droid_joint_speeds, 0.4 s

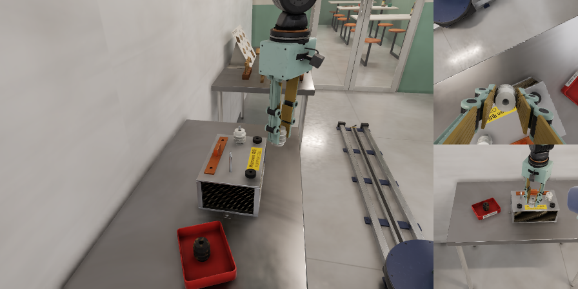R joints -16 35 101 0 44 -131, 767 212 235, 1 0 -100, 54 84 0, 40. Torso joints 144. Camera 771 916 599, 21 -84 -51, -97 -22 -3

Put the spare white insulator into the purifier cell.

[-0.01, 0.28, -0.66, 0.01, 0.37, 0.50, 0.83, 0.000]
